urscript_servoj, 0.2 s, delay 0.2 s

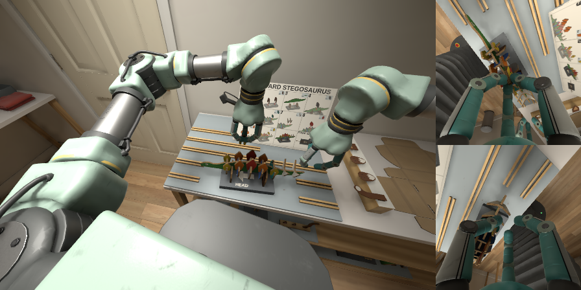R joints 108 37 -102 112 -109 100 29, 454 -156 203, 1 0 -100, -98 -22 -1, 24, tips 0 -20 146, 17 10 146, -17 10 146. L joints 97 24 -81 107 -126 123 52, 453 65 235, 4 0 -100, 98 18 3, 1, tips 0 12 145, 6 -4 144, -5 -5 144. Torso joints 353. Base. Camera 100 27 586, 62 23 -75, 35 -94 0
servoj([1.8806, 0.6433, -1.7821, 1.9550, -1.9008, 1.7505, 0.5148]) # right
rq_move(212) # right
set_thumb([0.000, -0.020, 0.146]) # right
set_index([0.017, 0.010, 0.146]) # right
set_middle([-0.017, 0.010, 0.146]) # right
servoj([1.6847, 0.4121, -1.4051, 1.8670, -2.1937, 2.1502, 0.9088]) # left
rq_move(252) # left
set_thumb([0.000, 0.012, 0.145]) # left
set_index([0.006, -0.004, 0.144]) # left
set_middle([-0.005, -0.005, 0.144]) # left
set_torso([0.353])
set_base([0.000, 0.000, 0.0000])

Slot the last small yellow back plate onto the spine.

servoj([1.9762, 0.7659, -1.8348, 1.8675, -1.8681, 1.8267, 0.2596]) # right
rq_move(211) # right
set_index([0.017, 0.010, 0.147]) # right
servoj([1.6717, 0.1368, -1.4248, 1.6348, -2.2352, 2.1050, 0.9841]) # left
rq_move(240) # left
set_thumb([0.000, -0.011, 0.130]) # left
set_index([-0.006, 0.011, 0.132]) # left
set_middle([0.008, 0.012, 0.131]) # left
set_base([0.000, 0.000, -0.0002])
